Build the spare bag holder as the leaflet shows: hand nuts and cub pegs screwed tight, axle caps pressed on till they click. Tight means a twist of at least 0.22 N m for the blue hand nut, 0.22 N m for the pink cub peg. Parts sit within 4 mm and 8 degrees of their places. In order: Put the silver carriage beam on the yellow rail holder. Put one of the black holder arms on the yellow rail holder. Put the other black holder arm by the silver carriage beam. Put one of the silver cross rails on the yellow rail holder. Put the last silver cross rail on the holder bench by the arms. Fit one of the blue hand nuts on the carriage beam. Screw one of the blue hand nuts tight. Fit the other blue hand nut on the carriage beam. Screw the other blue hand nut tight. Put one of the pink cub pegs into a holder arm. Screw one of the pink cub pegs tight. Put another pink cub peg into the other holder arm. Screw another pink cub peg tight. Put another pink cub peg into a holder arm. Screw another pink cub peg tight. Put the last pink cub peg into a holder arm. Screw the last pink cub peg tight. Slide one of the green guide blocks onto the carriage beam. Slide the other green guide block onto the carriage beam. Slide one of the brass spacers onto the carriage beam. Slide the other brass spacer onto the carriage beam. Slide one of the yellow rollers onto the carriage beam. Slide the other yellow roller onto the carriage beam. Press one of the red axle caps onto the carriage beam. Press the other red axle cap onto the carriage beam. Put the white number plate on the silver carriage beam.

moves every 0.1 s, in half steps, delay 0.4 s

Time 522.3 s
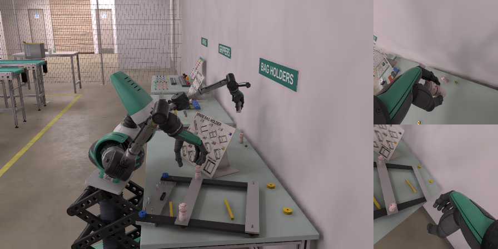C518 R500619510501600500590499543045t515517624i521576625m504576625r487577622l472579609e435633531 L585636749500600499445499416023t515474624i524435625m506435625r490457556l478459551e492620739

Lt500485496 B508444458
B507451464
B506459470
B505469477
B503479484
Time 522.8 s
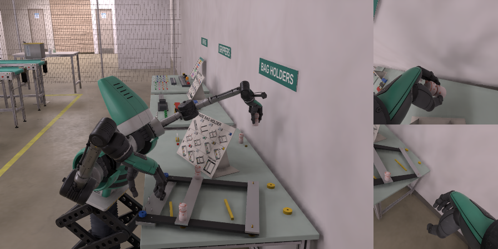C518 R469620459501600501596499527045t515517624i521576625m504576625r487577622l472579609e409633491 L596635679500600499431499428023t515474624i524435625m506435625r490457556l478459551e503620686

B502489492
hold
hold
hold
hold
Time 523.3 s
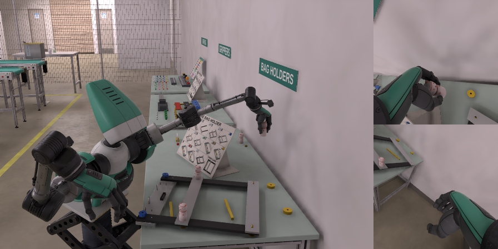C518 R448620433501600501599499517045t515517624i521576625m504576625r487577622l472579609e392633471 L596635639500600500424499435023t515474624i524435625m506435625r490457556l478459551e504620656

hold
hold
hold
L493518494500490500500
L486540484500480500500
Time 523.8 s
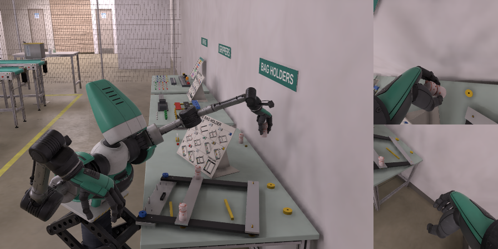C518 R448619434501600500599499516045t515517624i521576625m504576625r487577622l472579609e392633471 L596636639500600499424499435023t515474624i524435625m506435625r490457556l478459551e504620656

L477566475500466500500
L471582472501456502500t501484496
L467592467501452502500t501482495i499509497m500509496
L469594466500454500500t502480494i499510497m500510496e513530490
L469596468498456501500t502479494e515528484
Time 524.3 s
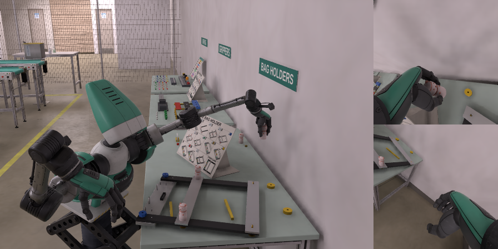C518 R448619434501600500599499517045t515517624i521576625m504576625r487577622l472579609e392633471 L595639638500600499428499430023t515474624i524435625m506435625r490457556l478459551e505621657

L471594472498458501500i498510497
L475590476499464503500
L483580482501474502500
L489564492501486502500
L495546498t501487497i499506499m500507498
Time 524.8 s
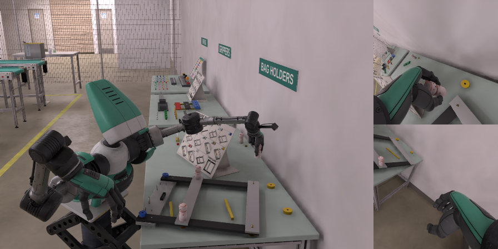C518 R448619434501600500599499517045t515517624i521576625m504576625r487577622l472579609e392632471 L587662630500600499461499408023t515473624i524436625m506435625r490457556l478459551e508629656

L498526501t501486496i499507498m500507497
L500514500t501487497i499507498
L500506500m500507497
L500504500
hold
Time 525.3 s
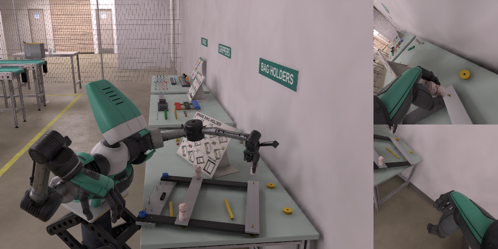C518 R448619434501600500599499517045t515517624i521576625m504576625r487577622l472579609e392633471 L583681627498600499480499402023t515473624i524435625m506435625r490457556l478459551e510637654

hold
hold
L499526498499500503500
L499550498500500504500
L500546500
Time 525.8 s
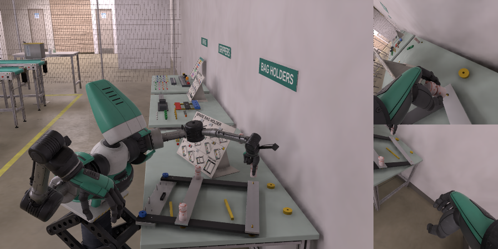C518 R448619434501600500599499517045t515517624i521576625m504576625r487577622l472579609e392633471 L583684627498600499480499402024t515474624i524436625m506435625r490457556l478459551e510638654

L501520502
L499506503
L498504501i499506499m500506498
L500506500
L500506500i499506498
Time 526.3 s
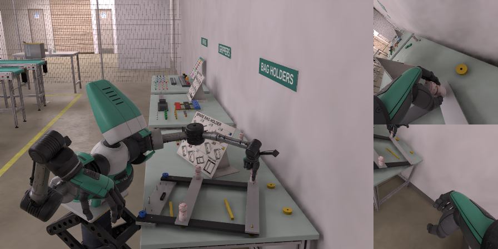C518 R448619434501600500599499516045t515517624i521576625m504576625r487577622l472579609e392633471 L583691626496600499480498402024t515474624i524436625m506435625r490457556l478459551e511641654

L500504500
Lt501488497
L498500501
L498498501
Lt501487497
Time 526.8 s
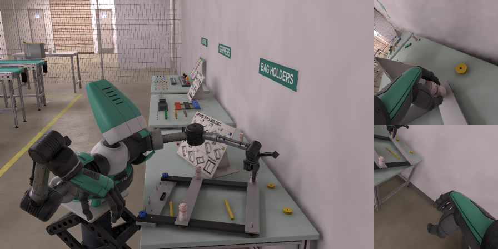C518 R448619434501600500599499517045t515517624i521576625m504576625r487577622l472579609e392633471 L583693626496600499480498402024t515474624i524435625m506435625r490457556l478459551e511642654

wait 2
L498500501499500498500
L496502500497504495500e497492517
L496502500498522496500
L498502501499546498500t501486496i498507498
L500502500500576500500t500484496i498508498m500508497
L500502500500598500500t500482495i498510498m500509497
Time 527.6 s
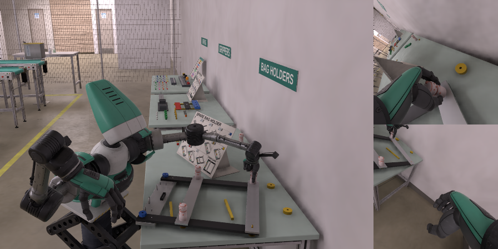C518 R448619434501600500599499516045t515517624i521576625m504576625r487577622l472579609e392633471 L583693626497600499480498402024t515474624i524435625m507435625r490457556l478459551e511642654

L498502501500608500500t500480494i499511497m500510496e460502598
L498502501500612500500
L497502499498612501500t500481494i498510497
L497502499498612501500t500482495m499509496
L497502499500610500500
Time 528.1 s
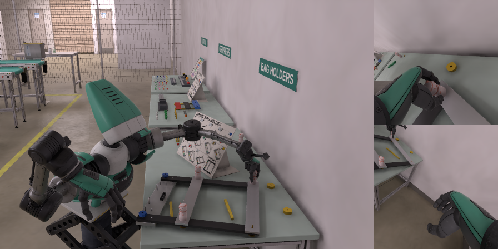C518 R448619434501600500599499517045t515517624i521576625m504576625r487577622l472579609e392633471 L582693626499600499437498423024t516473624i523435625m506435625r490457556l478459551e506641669

L496502500500608500500e474506534
L498502501498604501500
L498502501498600501500
L498502501498598501500
L498502501500598500500
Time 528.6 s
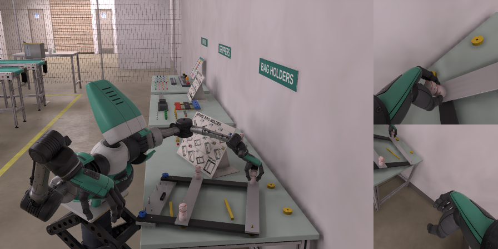C518 R448619434501600500599499517045t515517624i521576625m504576625r487577622l472579609e392633471 L582692626499600499400499508023t515473624i523435626m506434625r490457556l478459551e496645688

L498502501500602500500
L498502501500608500500
L498502501498596501500
L498502501498564501500
L498500501500532500500
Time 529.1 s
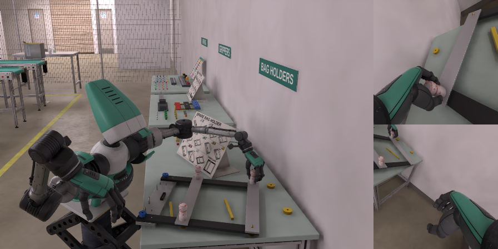C518 R448619434501600500599499516045t515517624i521576625m504576625r487577622l472579609e391632471 L582692626499600499442500582023t515473624i523435626m506434625r490457556l478459551e497646687

hold
hold
hold
L498502501501496502500t501490498i500506499m500506499
L498502501501494502500t500499500i500501500m500501500
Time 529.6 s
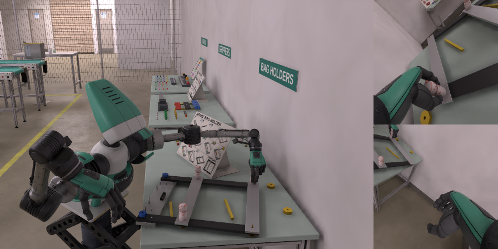C518 R448619434501600500599499517045t515517624i521576625m504576625r487577622l472579609e391632471 L583692626500600498505502600023t515473624i523435625m506434625r490457556l478459551e507648670

Lt500501500i500499500m500499500
L500502500500494500500t500501500i499498500m500498500
L500502500500476500500t501501500i500497500m500497500e484494536
L500500500500452500500t501502500i500497500m500497500
L499498503500424500500t501507500i500491500m500492500r500501502l500501502
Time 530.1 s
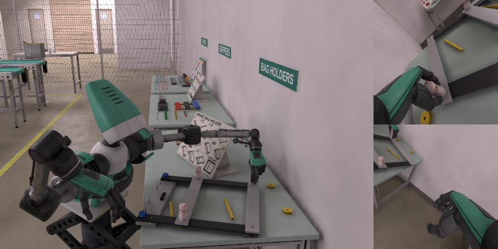C518 R448619434501600500599499517045t515517624i521576625m504576625r487577622l472579609e391632471 L583692626499600498504502600026t514475624i523434626m505434625r490457556l478459551e507648670

L499498503500406500500t501507500r500502506l500502505
L498496501499398498500i500494500m501495500r500501504l500501504
L499498498499400498500t500502500m501498500
L501498497499402498500r500502504l500500502e479482525
L501498497499402498500
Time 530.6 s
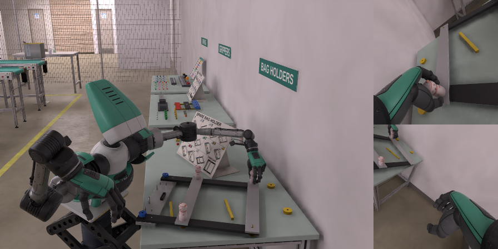C518 R448619434501600500599499517045t515517624i521576625m504576625r487577622l472579609e392633471 L583693626498600499465500594038t515480624i523427626m505427625r490458557l478459552e502647680

L500498500499398498500i501500500
L500498500500394500500r500500502l501500502
L503498501502392499500
L502498499502390499500r500499501e543478436
L503498501503390501500l500500501
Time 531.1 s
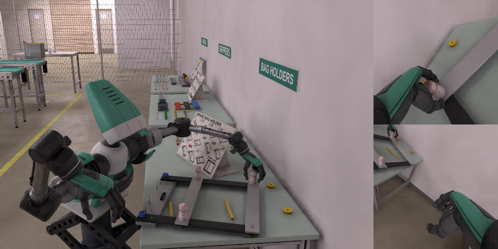C518 R448619434501600500599499516045t515517624i521576625m504576625r487577622l472579609e392633471 L582693626499600498406499534045t515483624i523423626m506424625r490461564l478460557e494644691

L501496502503390501500
L498500501501390502500l500501501
L500500500501390502500e540498393
L499500498501412502500
L497498499503444501500
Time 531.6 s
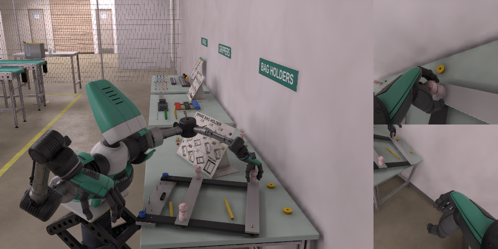C518 R448619434501600500599499517045t515517624i521576625m504576625r487577622l472579609e392633471 L582693626499600498418498444045t515483624i524423626m506424625r490460566l479460559e502641679

L496498500501472502500
L498498501501490502500
hold
hold
hold
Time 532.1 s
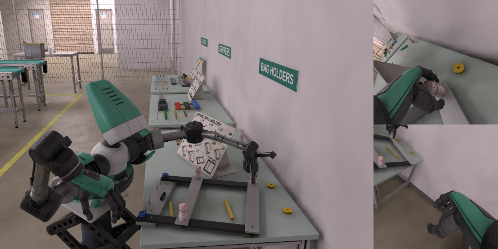C518 R448619434501600500599499516045t515517624i521576625m504576625r487577622l472579609e392633471 L583694626499600498476498403045t515483624i524423626m506424625r490460566l479461560e510641658

hold
L498500501t500496500i500505500m500503500
Lt500491500i500510500m500509500
Lt500488500m500512500
Lt501489498i499506499m500505499r500500499l500500499
Lt500501500i500504500m500501500r500500501l501500500
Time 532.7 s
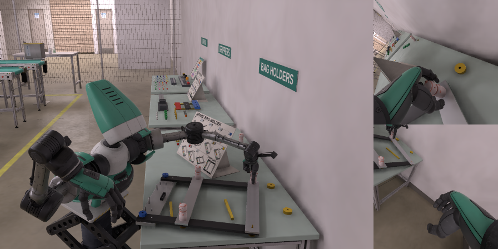C518 R448619434501600500599499517045t515517624i521576625m504576625r487577622l472579609e392633471 L582694626499600498478498403044t515483624i524424626m506424625r490460566l479461560e510641656

Lt501490497i499507498m500505498r500500499l500500499
Lt502478493i498513496m499512496r500500497l500499498
Lt503471490i498515495m499514495l501500497
L500498500500506500500t502477493i498511497m500509497r500500497l501499497
L500498500500524500500t502479494r500500497
L500500500500548500500t501480494r500500497l500500498
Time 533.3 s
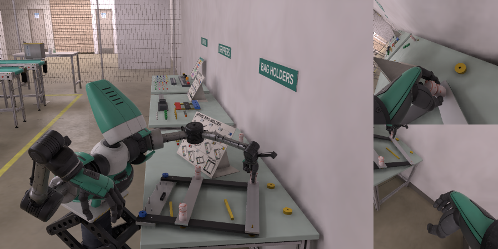C518 R448619434501600500599499516045t515517624i521576625m504576625r487577622l472579609e392633471 L582694626499600498478498403024t515474624i524435625m506435625r490460564l479461558e510641656

L500500500500576500500t501481495i499510497r500500497l500500498
L500500500500598500500t501483495m500508497r500500497l500500498e465492594
L500500500500608500500i499509497l500499498
L498500501498610501500r500499498l500499498
L497500499498610501500t502482495
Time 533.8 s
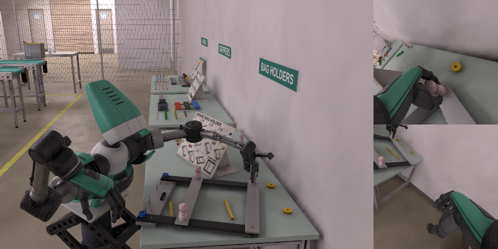C518 R448619434501600500599499517045t515517624i521576625m504576625r487577622l472579609e392633471 L582694626499600499456498410024t515473624i523434625m506435625r490460560l479460555e509641661

L499500498498608501500t502480494i498511497m499509496r499499499l500499499
L499500498498606501500t502479494m499510496r499499499l500499499
L497498499498604501500e477506531
L497498499498602501500i499512496r500498499
L497498499498598501500
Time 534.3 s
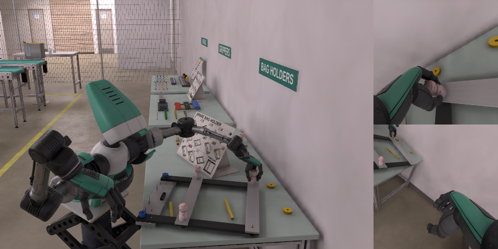C518 R448619434501600500599499517045t515517624i521576625m504576625r487577622l472579609e392633471 L582693626499600499401498483024t515473624i524434625m506434625r491459557l478459552e499642683

L497500499498596501500
L497498499498598501500t502481494i498511497
L497498499498602501500
L497498499500606500500
L497498499500592500500
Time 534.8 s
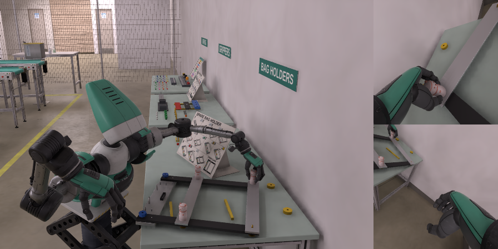C518 R448619434501600500599499516045t515517624i521576625m504576625r487577622l472579609e392633471 L583693626499600499425499566023t514473624i524434625m506434625r490457556l478458551e495645690

L497498499500560500500
L497498499500530500500
hold
hold
hold
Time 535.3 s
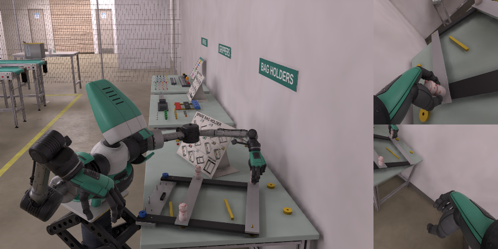C518 R448619434501600500599499516045t515517624i521576625m504576625r487577622l472579609e392633471 L583693626499600498499502600024t514473624i524435625m506435625r490457556l478458551e505648674

hold
L497498499500496500500t502490498i499505499m500504499
L498498501500494500500t500499500i500499500m500501500
L498498501t500501500m500499500
L498498501502494499500t500501500i500498500m500498500
L498500501502476499500t501501500i500498500m500498500e487492537
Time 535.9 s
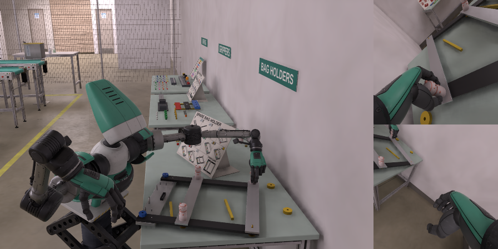C518 R448619434501600500599499517045t515517624i521576625m504576625r487577622l472579609e392633471 L583693626499600498506502600024t513473624i524435625m506435625r490457556l478458551e507648669

L500498500500452500500t501502500i500497500m500497500
L499500503500424500500t501508500i500491500m500492500r500501504l500501503
L499498503500404500500t501507500
L498498501499400498500t501504500m501494500r500502507l501502506
L499498498499402498500l500501503e464488546
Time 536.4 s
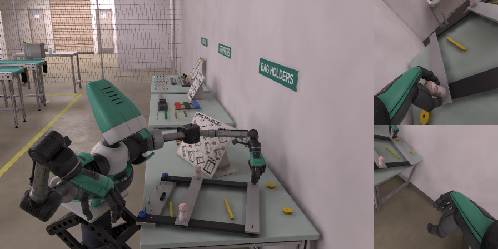C518 R448619434501600500599499516045t515517624i521576625m504576625r487577622l472579609e392633471 L583693626499600499488501599030t513477624i524432625m505432625r490457556l478458551e504647676

L500498500499404498500r500499503l500500503
L502498499499406498500r500500502l500500502
L502498499500404500500r500500502e506482490
L500500500500398500500r500501502
L500498500502392499500l501500501
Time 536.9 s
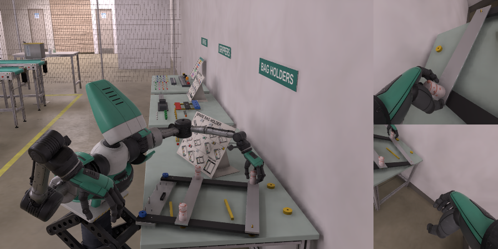C518 R448619434501600500599499516045t515517624i521576625m504576625r487577622l472579609e392633471 L582693626499600499423499564044t514483624i524424625m506424625r490459563l478460556e495646689

L501500502502390499500
L503498501503390501500e547484422
L501500502503390501500l500501501
L500500500503390501500e547490398
L500500500503390501500
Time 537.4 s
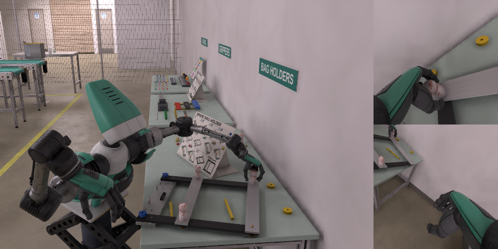C518 R447619434501600500599499516045t515517624i521576625m504576625r487577622l472579609e392633471 L582693626499600498402498481044t514483624i524424625m506423625r490459566l479460559e497642687

L497498499503406501500
L496500497501436502500
L497500499501468502500
L498500501501488502500
hold
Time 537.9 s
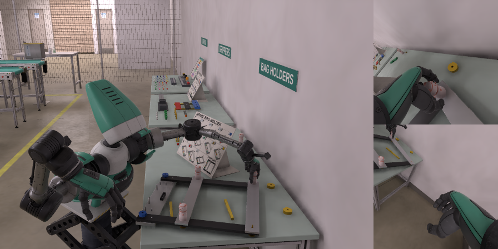C518 R448619434501600500599499516045t515517624i521576625m504576625r487577622l472579609e392633471 L583694626499600498458498409044t514483624i524424625m506423625r490460566l479461560e508640665

hold
hold
hold
Lt501498500i500502500m500502500
Lt501492500i500508500m500508500
Lt500488500i500512500m500512500
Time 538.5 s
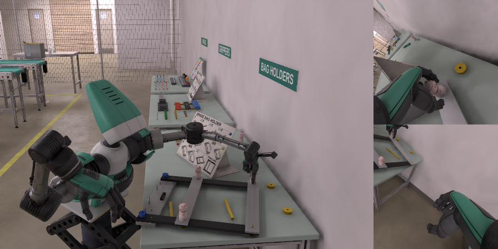C518 R448619434501600500599499516045t515517624i521576625m504576625r487577622l472579609e392633471 L582694626498600498479498402044t514483624i524424625m506423625r490460566l479461560e510641656

Lt500496499i500502499m500502499
Lt501485496i499507498m500506497r500500498l500499498
Lt503472490i498512496m499511495r500500497l501500497
L501498502500502500500t504464485i498518495m499516494l501500497
L499498503500520500500r500500497l501499497e496488520
L499498503500542500500t504467487r500500497l501500497
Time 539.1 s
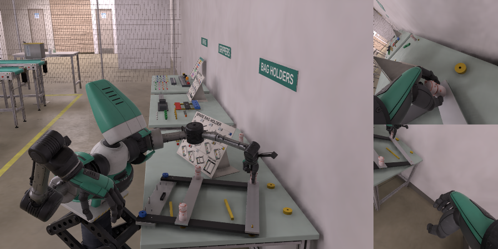C518 R448619434501600500599499516045t515517624i521576625m504576625r487577622l472579609e392633471 L582694626498600498479498402029t515475624i524432625m507431625r490460566l479461560e510641656

L501498502500572500500r500500497l500500498
L501500502498596501500t504468487i498516495m500514495r500500497l500500498
L501500502498608501500t504471489i498514496m500512496l500500498
L501500502499610498500t503474490i499513496m500510496r500499497l500499498e456506594
L500500500499612498500t502476492i499512497m500509497
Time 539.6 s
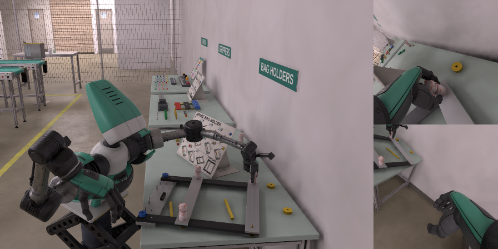C518 R448619434501600500599499516045t515517624i521576625m504576625r487577622l472579609e392633471 L582694626498600499460498408023t515472624i523433625m506434624r490460561l479460555e509640660

L500500500498612501500t501478493i499510497m500508497l500499499
L500500500498610501500t501479493r499499499l500499499
L499500498498606501500t501481494i498510497m499507498
L499500498499602498500r499499499l500499499
L499500498497600499500t502478493i499511497m500509497r500498499e499506503
